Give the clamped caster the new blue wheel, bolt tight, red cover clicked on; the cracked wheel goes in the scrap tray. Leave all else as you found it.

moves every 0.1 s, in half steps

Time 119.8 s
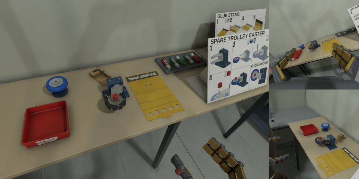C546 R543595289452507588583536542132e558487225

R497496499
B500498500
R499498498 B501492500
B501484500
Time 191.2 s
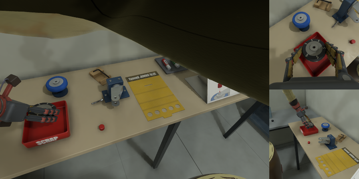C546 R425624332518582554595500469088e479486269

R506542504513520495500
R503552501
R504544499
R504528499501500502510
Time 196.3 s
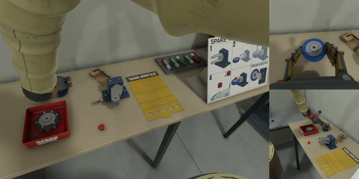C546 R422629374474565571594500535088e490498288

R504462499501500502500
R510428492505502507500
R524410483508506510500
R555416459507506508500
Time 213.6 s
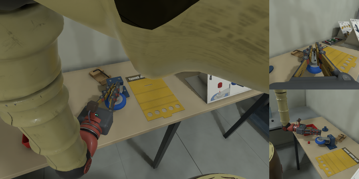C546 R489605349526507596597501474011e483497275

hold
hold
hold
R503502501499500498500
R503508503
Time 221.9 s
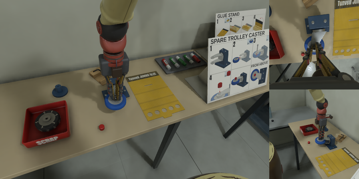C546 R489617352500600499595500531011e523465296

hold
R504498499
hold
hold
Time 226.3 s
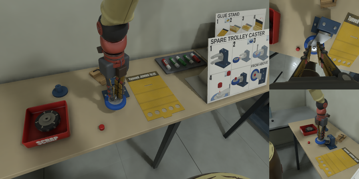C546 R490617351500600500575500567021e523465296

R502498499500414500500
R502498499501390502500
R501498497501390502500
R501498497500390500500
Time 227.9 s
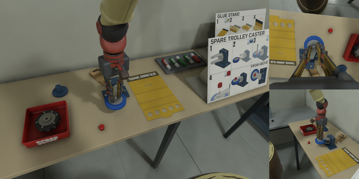C546 R490617351500600499418499442021e523465295

R504496499503390501500
R502496499503390501500
R501496497502388499500
R502496499502388499500
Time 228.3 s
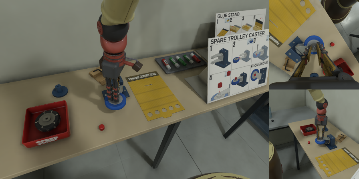C546 R490617351499600500482500402021e523465295

R504498499502390499500
R504496499500390500500
R502496499500390500500
R502496499501390502500
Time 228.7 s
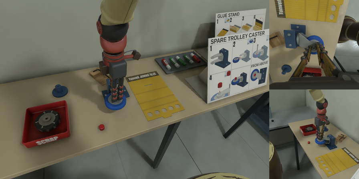C546 R490617352500600499557500418021e523465295

R502498499503388501500
R503496497502388499500
R503496497502390499500
R502498499500390500500
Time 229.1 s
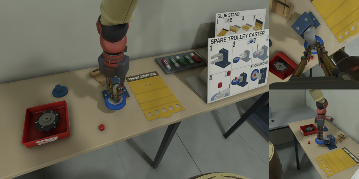C546 R490617351500600500598500482021e523465295

R502498499500396500479
R502496499500432500500
hold
R502496499501496502500
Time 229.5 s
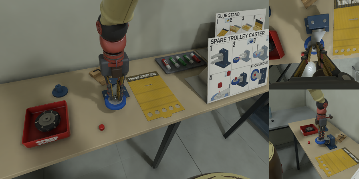C546 R490617352500600499595500531016e523466295

hold
R504496499
hold
hold
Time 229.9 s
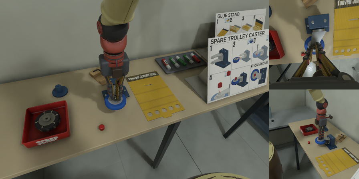C546 R489617351499600500595501531010e523465295

hold
R504496499500544500500
R504496499500588500500
R504496499500610500500
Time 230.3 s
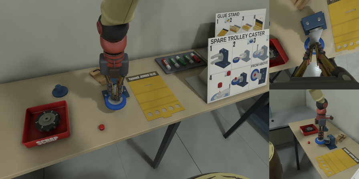C546 R489617352499600500600501502010e523465295

R504496499498610501500
R503496497498610501500
R503496497498612501500
R503496497498612501500
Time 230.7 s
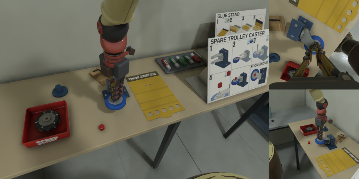C546 R490617352499600500572500431010e523465295

R503496497498610501500
R503496497498610501500
R501496497498610501500
R501496497498612501500
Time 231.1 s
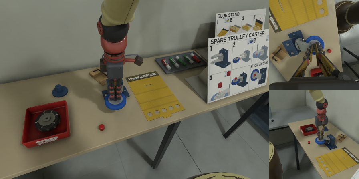C546 R490617352499600500503500400010e523465295

R501496497498612501500
R501496497498612501500
R501496497498610501500
R501496497498610501500
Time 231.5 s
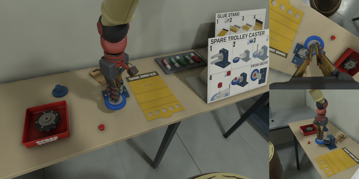C546 R490617352500600500431500427010e523466295

R501496497498610501500
R499496498498612501500
R499496498498612501500
R499496498500610500500
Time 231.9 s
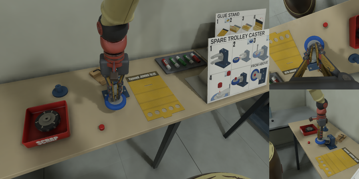C546 R490617351500600499400500497010e523466295

R499496498500610500500
R500496500501612502500
R500496500499612503500
R500496500499610503500
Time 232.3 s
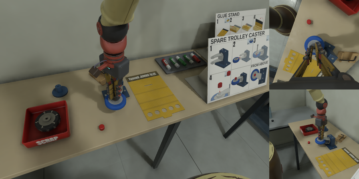C546 R490617351500600500427500568010e523466295

R500496500498610501500
R500496500500612500500
R502496499500612500500
R502496499500610500500
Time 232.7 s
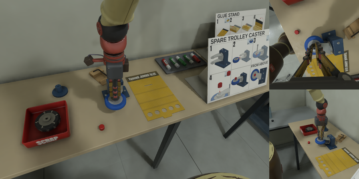C546 R490617351500600500496500600010e523466295

R502496499500610500500
R502496499498612501500
R502496499498604501511
R502496499500568500500
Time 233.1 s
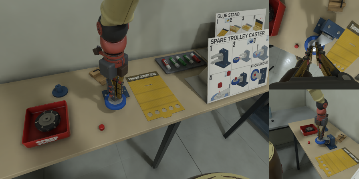C546 R490617351500600499567501575010e523466295

R502496499500528500500
hold
hold
hold
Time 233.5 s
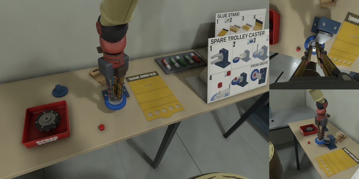C546 R489617351500600499575500566019e523466295

hold
hold
hold
R504498499501456502500
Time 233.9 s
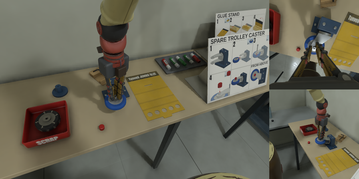C546 R489617351500600499575501566020e523466295

R504498499503412501500
R504498499502390499500
R501498497502390499500
R499498498500390500500
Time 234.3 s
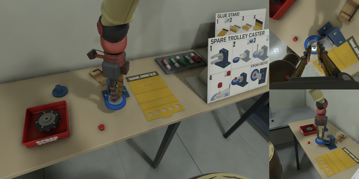C546 R490617351500600500518500598021e523466295

R501498497500388500500
R502498499500388500500
R502498499500388500500
R502498499501390502500
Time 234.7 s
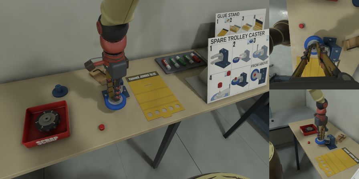C546 R490617352500600500443500582021e523466295

R503498497501390502500
R504498499502388499500
R503498501502388499500
R503498501503388501500
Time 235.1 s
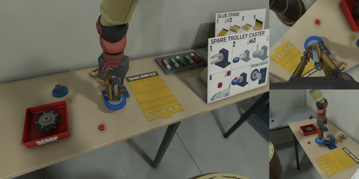C546 R490617351500600500402500518021e523466295

R502498499501390502500
R504498499500390500500
R502498499502390499500
R502498499502388499500
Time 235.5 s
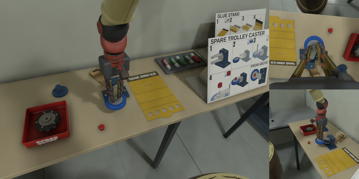C546 R490617352500600500417499444021e523466295

R501496497500388500500
R501496497500388500500
R502498499501390502500
R504496499503390501500
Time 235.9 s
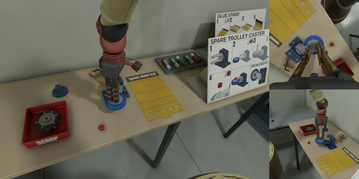C546 R489617352500600499472499404021e523466295

R504496499503390501500
R501496497502388499500
R501498497500388500500
R502498499500388500500
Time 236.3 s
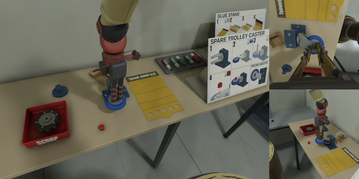C546 R489617351500600500548500412021e523466294

R504496499502390499500
R504496499503390501500
R503496497501390502500
R502496499500388500500
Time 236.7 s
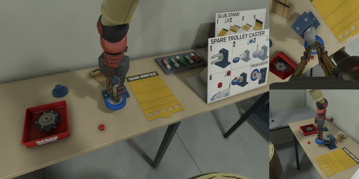C546 R490617351499600500598501481021e524466294

R502496499502396499479
R502498499502432499500
hold
hold
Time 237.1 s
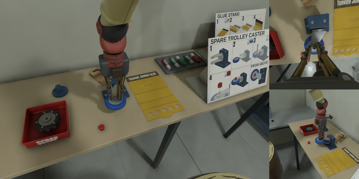C546 R490617352500600500595500530021e524466294

hold
hold
hold
hold
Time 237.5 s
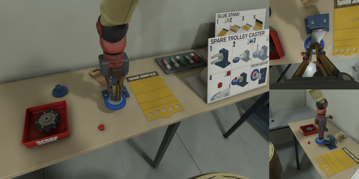C546 R490617351500600500595500530011e524466294

hold
R504496499500546500500
R504496499498592501500
R504496499498616501500
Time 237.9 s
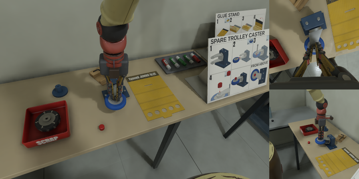C546 R490617351500600500599500510010e524466294

R504496499498618501500
R504496499500618500500
R503496497500618500500
R503496497497618499500
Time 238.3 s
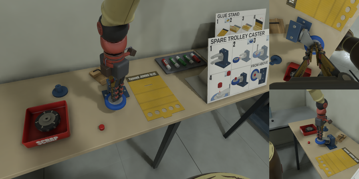C546 R490617352499600500567501426010e524466294

R503496497498620501500
R503496497498620501500
R501496497498618501500
R501496497498618501500
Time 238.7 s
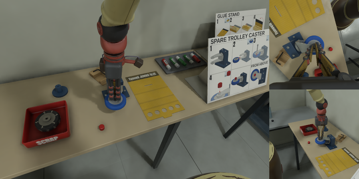C546 R490617352499600500500500400010e524466294

R501496497498618501500
R501496497498618501500
R501496497496618501500
R501496497499620503500
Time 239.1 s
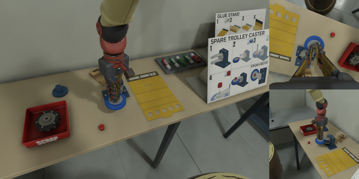C546 R490617352500600500420500440010e523466294

R501496497499620503500
R501496497499618503500
R499496498499618503500
R499496498499620503500
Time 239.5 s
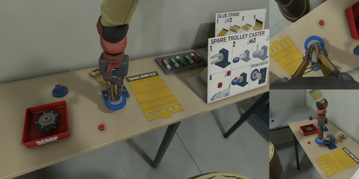C546 R490617351500600500402500519010e524466294

R500496500499620503500
R500496500499620503500
R500496500501620502500
R500496500501620502500
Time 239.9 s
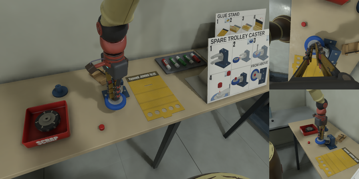C546 R490617351500600500449500586010e523466294

R502496499499620503500
R502496499499620503500
R502496499499620503500
R502496499498620501500
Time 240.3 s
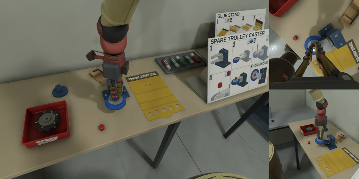C546 R490617351500600500530500596010e524466294

R502496499498612501511
R502496499500572500500
R502496499500530500500
hold
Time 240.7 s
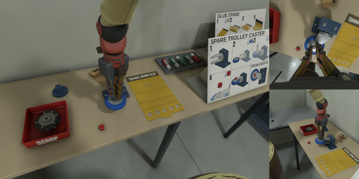C546 R489617351500600500574500567014e524466294

hold
hold
hold
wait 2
R504498499500454500500
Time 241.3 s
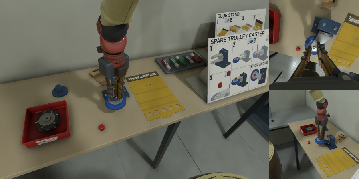C546 R489617352500600499574501567021e524466294

R504498499501406502500
R502498499503382501500
R502498499503382501500
R501498497502382499500
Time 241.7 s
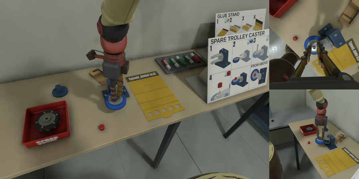C546 R490617352499600500511500599021e524466294

R501498497500380500500
R501498497500380500500
R504498499500382500500
R504498499500382500500
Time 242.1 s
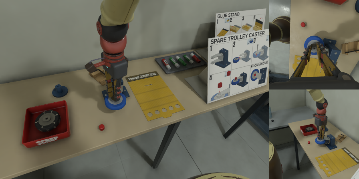C546 R490617351500600500434500575021e524466294

R502498499500382500500
R502498499501382502500
R504498499501380502500
R504498499502380499500
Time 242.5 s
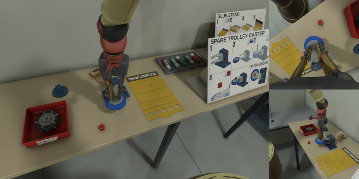C546 R490617351499600499400499501021e524467294

R502498499502382499500
R500498500503382501500
R502496499501382502500
R502496499500380500500
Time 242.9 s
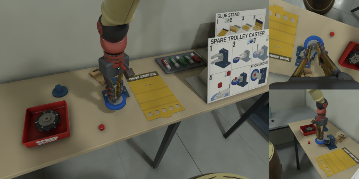C546 R490617351499600500425499434021e524467294

R502498499502380499500
R501498497502380499500
R503496497503382501500
R502496499501382502500
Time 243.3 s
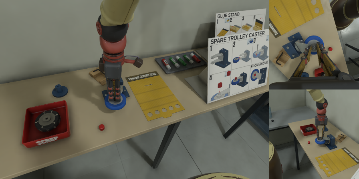C546 R490617351500600500510500400021e524467294

R504496499500382500500
R502496499502382499500
R501496497502382499500
R503496497501380502500
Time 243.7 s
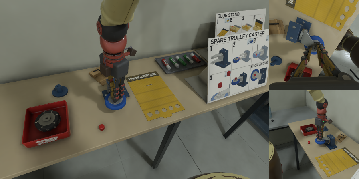C546 R490617352500600500580500440021e524467294

R504496499501380502500
R504496499502382499500
R502496499502390499479
R501496497500428500500
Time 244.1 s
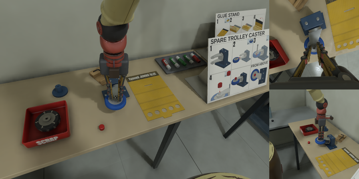C546 R490617351500600500600500509021e524467293

hold
hold
hold
hold
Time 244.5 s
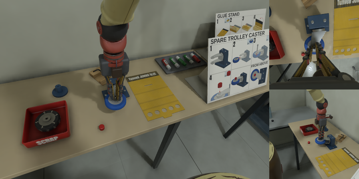C546 R490617351500600499595501530011e524467294

hold
hold
R504498499500546500500
R504498499500592500500
